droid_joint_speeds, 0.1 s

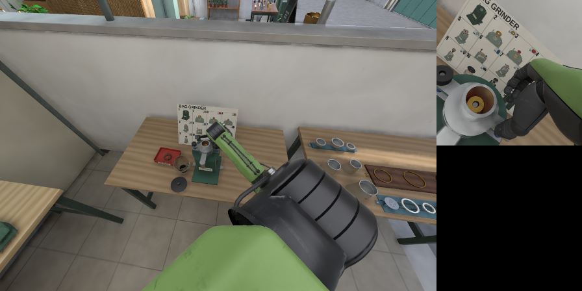R joints 9 24 99 -79 42, 514 -358 247, 0 0 -100, 77 -64 0, 54, tips 14 7 124, 24 75 125, 6 75 125, -10 40 66. Torso joints 887. Base. Head -40 53. Camera 105 -46 893, 46 -39 -80, -64 -77 0

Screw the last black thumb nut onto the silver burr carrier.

[-0.03, 0.21, -0.05, -0.12, 0.42, 0.55, 0.009, 0.021, 0.000, 0.000, 0.000, 0.000, 0.000, 0.000, 0.000, 0.000, 0.000, 0.000, 0.000, 0.001, 0.000, 0.01, 0.00, 0.00]
